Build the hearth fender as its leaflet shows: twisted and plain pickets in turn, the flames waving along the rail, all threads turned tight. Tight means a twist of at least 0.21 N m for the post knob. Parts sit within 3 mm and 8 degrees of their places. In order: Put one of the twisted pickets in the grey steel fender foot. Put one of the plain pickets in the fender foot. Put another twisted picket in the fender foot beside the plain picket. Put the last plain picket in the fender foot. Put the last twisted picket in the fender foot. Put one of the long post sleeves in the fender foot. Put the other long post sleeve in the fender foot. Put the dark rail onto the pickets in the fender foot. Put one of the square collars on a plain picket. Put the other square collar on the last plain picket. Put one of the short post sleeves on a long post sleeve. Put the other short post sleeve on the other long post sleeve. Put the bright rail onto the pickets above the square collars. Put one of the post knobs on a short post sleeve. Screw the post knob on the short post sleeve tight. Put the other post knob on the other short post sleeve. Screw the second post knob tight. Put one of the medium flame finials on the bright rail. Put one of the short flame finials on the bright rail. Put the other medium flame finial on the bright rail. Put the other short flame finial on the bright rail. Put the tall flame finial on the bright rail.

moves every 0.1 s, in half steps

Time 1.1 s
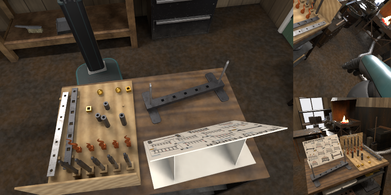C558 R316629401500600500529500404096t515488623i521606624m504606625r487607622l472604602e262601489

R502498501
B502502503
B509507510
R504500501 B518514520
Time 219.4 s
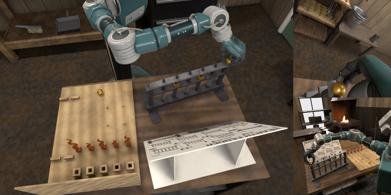C558 R580657390500600500591500459021t516529624i523566625m506564626r490542556l478541551e478617378

R500500503497612500500e561462549
R500500503497614500500
R500500503497616500500t500516495m500492497r500501500l500501499
R502500501499616502500e587494581
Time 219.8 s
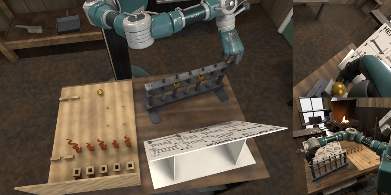C558 R580657391501600499533499405021t516528624i523565625m506563625r490542556l478541551e491611389

R500500500499612502500
R499500502499610502500
R498500503499582502500
R498500503499540502500
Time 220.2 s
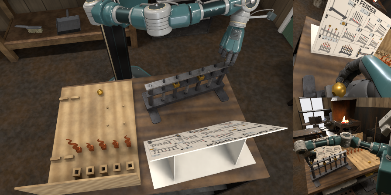C558 R580657391500600499461499408021t514528624i523565625m506563625r490543556l478542551e507614406

hold
Rt503518495
Rt503517496i499494499
Rt501508498i500497499m500496498
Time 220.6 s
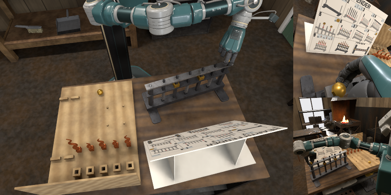C558 R580657391500600498457499410021t514528624i523565625m506563625r490543556l478542551e508614407

Rt499500500i500499500m500501500
R498500499500472500500t499499500i500501500
R498500499500428500500t499498500i500502500m500502500e449480438
R497498500500400500500t500498500i500502500m500502500
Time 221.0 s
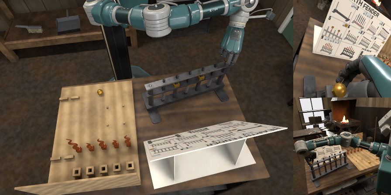C558 R581657390500600499479499402025t514526624i523566625m506565626r490543556l478542551e503612401

R496498502500392500500t500497500i500503500m500503500
R499498502500392500500t501496500i500504500m500506500r500500503l500499501e421500425
R500498503501392498500t501497500r500497506l501498505
R500498503501392498500t501499500r500498504l501498504
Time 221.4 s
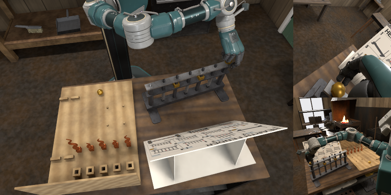C558 R580657390500600499554499416034t514522624i524570625m506571626r490542559l478541552e487611385

R500500503500390500500r500498506l501498506e438532450
R500498503500394500500r500499505
R500498503501398498500l500499504
R502498501503402500500
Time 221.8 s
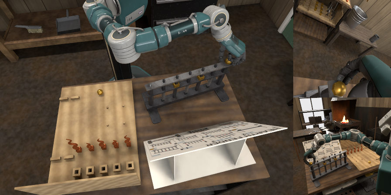C558 R580657391499600499597501478034t515522624i524571625m506572626r490540565l479539558e476619377

R502500501501404498500
R503498502501404498500
R500500503500400500500e550530524
R502500504500400500500
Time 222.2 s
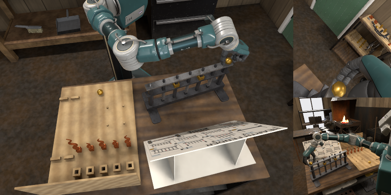C558 R580658390499600499589502546034t515522624i524571625m506572626r490540566l478539559e481627378

R502498504500410500500
R500500503500420500500
R498500503500430500500
R496500505500456500500
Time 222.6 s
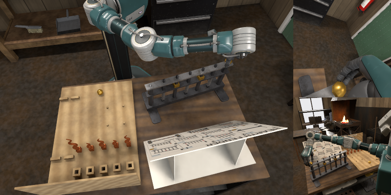C558 R581658390499600499547501588034t515522624i524571625m506572626r490540566l478539559e497627390

hold
hold
hold
hold
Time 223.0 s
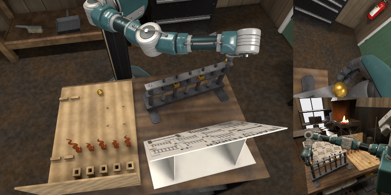C558 R580657391499600499541501591034t515522624i524571625m506572626r490540566l478539559e499626393

hold
R499500504
R499500504
hold
R499500504
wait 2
Rt500505500i500496500m500494500
hold
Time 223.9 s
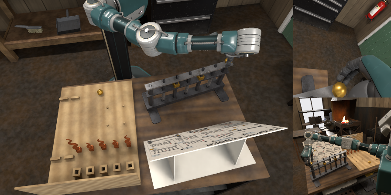C558 R581658391499600499541501591030t515524624i524569625m506569626r490540566l478539559e500626393

Rt500505500i500496500m500494500
Rt500504500i500496500m500494500
Rt500499500i500496500m500494500
Rt500499500i500498500m500499499
Rt501507498m500497498
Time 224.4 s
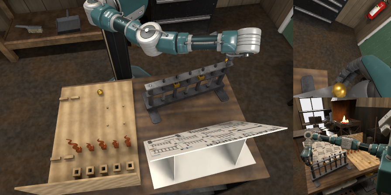C558 R581658391499600499541501591025t515525625i524565625m507565626r490540566l478539559e500626393

Rt501515496i499497499m499495497r500500497l501501498
R498500503t502520495i499494498m499491497
Rt502517496i499493498r500500497l501501497
R499498504498516499500i499492498r500500497
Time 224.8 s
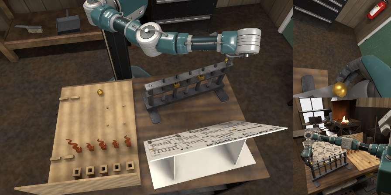C558 R581658391499600499542501591021t515528624i524565625m506564625r490540563l479540557e500626393

R499498504497544500500r500500497l500500498e451510452
R498500503500564500500t502517495r500500497l500500498
R498500503501578498500r500500497l500500498
R498500503501592498500e430494450
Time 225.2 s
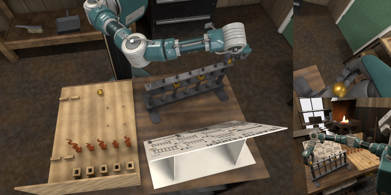C558 R581658391499600499580502560021t515529624i524565625m506564626r490540559l479540554e487628382

R499500504500598500500r500501498l500501498
R499500504500598500500
R499500504498596499500
R499500504498596499500t502516495r499501498l500501498
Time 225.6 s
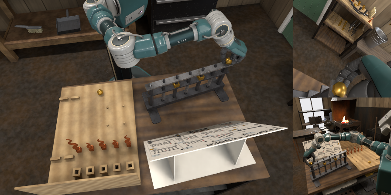C558 R580658391499600499600501494021t515529624i524565625m506564626r490541558l479541552e476622376

R499500504500596500500e509472511
R499500504500600500500
R499500504500606500500m500491496r500502499
R500498503497608500500
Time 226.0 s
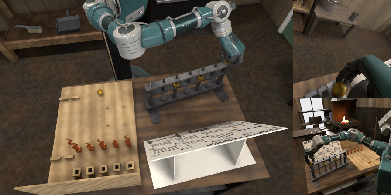C558 R580657391501600500570500429021t515529624i524566625m506564625r490542556l478542551e481615380

R500500503499610502500
R500500503499610502500e580476573
R500498503498610503500
R500498503498610503500
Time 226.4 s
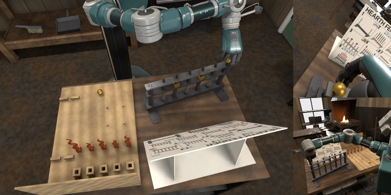C558 R581657391501600499499499400021t515528624i524565625m506564625r490543556l478542551e497611394

R498498503499608502500
R498498503499576502500
hold
hold
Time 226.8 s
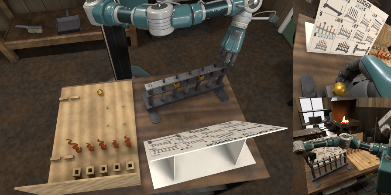C558 R580657391500600499457499410021t514528624i524565625m506564625r490543556l478542551e508615407

hold
Rt501514497i499493498m500493498
R498498503500494500500t501506499i500497499m500497499
R499498502500456500500t500499500i500501500m500501500e470484463
R499500502500416500500i500501500
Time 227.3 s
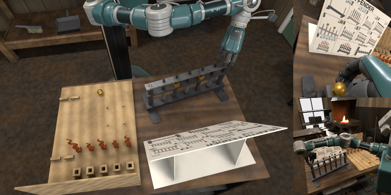C558 R581657391500600499469499405023t515528624i524566625m506565626r490543556l478542551e506613404

R497500500500398500500t500498500i500501500m500501500
R499500502500394500500t500498500i500502500m500502500e422492424
R500498503500392500500t500496500i500504500m500505500
R498498503501394498500t500496500m500506500r500499502l500499501
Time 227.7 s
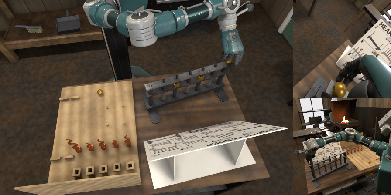C558 R581657391499600498544499410028t515525624i524569625m506567625r490543556l478542551e490611388

R499500502503394500500t500497500m500504500r500498506l501498505e431528442
R499500502502394501500t500499500r500498505l500498504
R500498503501398498500r500497505l501498504
R502500501501402498500r500499505l500499505
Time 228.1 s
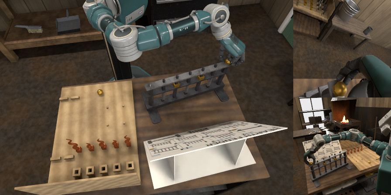C558 R580658391499600499594501465034t515522624i524571626m506571626r490540561l478539555e478618378

R502500501501402498500e492546487
R502500501502402501500r500501503
R502500501502402501500
R502502504500400500500r500500501
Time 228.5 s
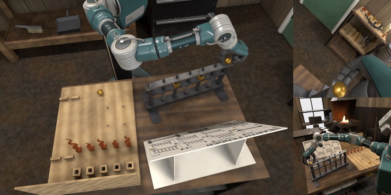C558 R580658391498600499594502535034t515522624i524571626m506571626r490540565l478539559e480626377

R500500503501404498500
R499500504500412500500
R499500504500420500500
R499498504500446500500
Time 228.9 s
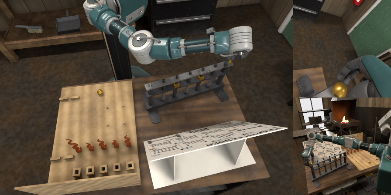C558 R581658391499600499553501585034t515522624i524571626m506571626r490540566l478539559e495628388

R498498503500476500500
hold
R497500500497500500500
Rt500502500i500498500m501498500
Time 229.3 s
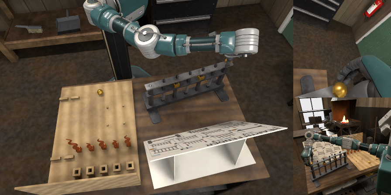C558 R580658391499600499544501590034t515522624i524571626m506571626r490540566l478539559e498627391

Rt500505500i500494500m501495500
Rm500495500
Rt500505500i500494500m500494500
Rt500499500i500494500m500494500
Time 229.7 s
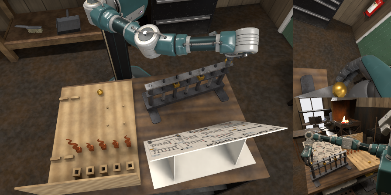C558 R581658391499600499544502590025t515526624i524566626m506566626r490540566l478539559e498627391

Rt500499500i500499500m500497500
Rt501506499i499497499m500497499
R498500503t501515497i499495498m499496498r500500497l501501498
R498500503500502500500t502520494i498492497m499493496
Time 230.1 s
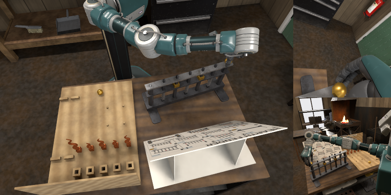C558 R581658391499600499544502590023t515526624i524564626m506565626r490540565l478539559e498627391

R498500503500526500500t502518495r500500497l501501497e471500472
R499498504500558500500t502518495i499490497m500491496r500500497l501500497
R499498502500576500500t501516496i499491498m500492498r500500497
R499498502500584500500t502517495i499490498m500491497r500500497l500500498
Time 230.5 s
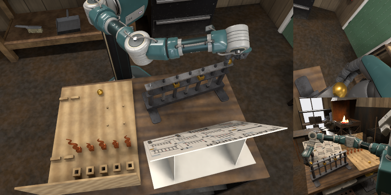C558 R581658391498600499572502570021t515528624i524564625m506565625r490540561l479540555e488628382

R500498503498592499500t502517495r500500497l500500498
R500498503500596497500l500500498
R499498504500596497500r500501497l500501498
R500500503498596499500e483452500
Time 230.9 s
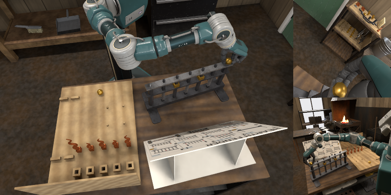C558 R581658391499600499600501509021t514528624i524564626m506565626r490540558l479540553e477623376

R499500502500598500500e505456511
R498498503500602500500i498491497r499501499l500501499
R499500502500608500500
R499500502500616500500
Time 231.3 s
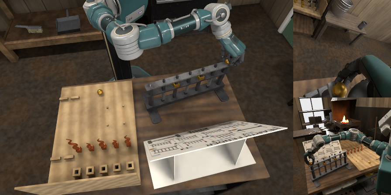C558 R581658391500600500580500440021t514528624i524564626m506565626r490541557l478541552e481615380

R499498502499622502500r500502499l500501499
R500498503499624502500t502516496i498491497e593488580
R498500503497622500500t502512497i499493498m500493498
R498498503497618500500t502513497
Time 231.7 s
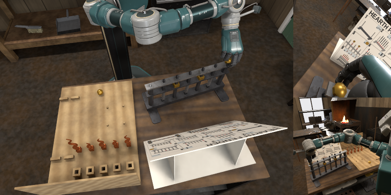C558 R581657391500600499504499400022t515527624i524563625m506564625r490543556l478542551e498612395

R498498503500602500500t502514496e578516591
R496498505500562500500
Rt502515496i498493498m499493497
Rt502514497
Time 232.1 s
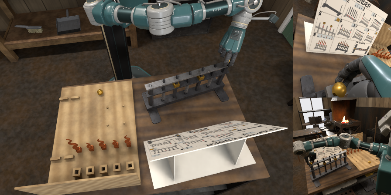C558 R580657391500600498456499410022t515527624i525564626m506564626r490543556l478542551e508614407

Rt502515496i498492497m500492496
Rt501512497i499494498m500494498
Rt500504499i500498499m500499499
R499498502500488500500t500499500i500501500m500501500
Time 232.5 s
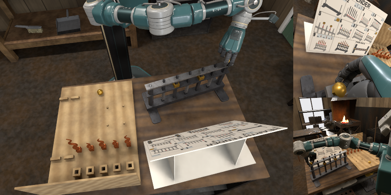C558 R580657391500600498456499410022t516527624i524565626m506565626r490543556l478542551e508614407

R499498502500450500500t500498500i500501500m500501500
R497500500500412500500t500498500i500501500m500502500
R497500500500392500500t499497500i500502500m500502500e423488415
R499500502500388500500t499495500i500506500m500506500r500499502l500499501
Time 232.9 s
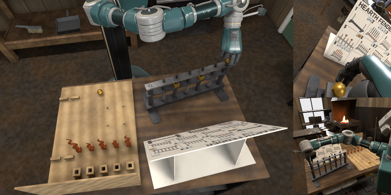C558 R580657391500600498508498400027t516525624i525567626m506567626r490543556l478542551e497612394

R500498503500386500500t499497500i499506500r500498504l500499502e420504427
R500500503502386501500i499503500r500499503l501498505
R500498503503386500500m500501500r500499506l501499503e429528444
R499500502503388500500r500499505l501498505
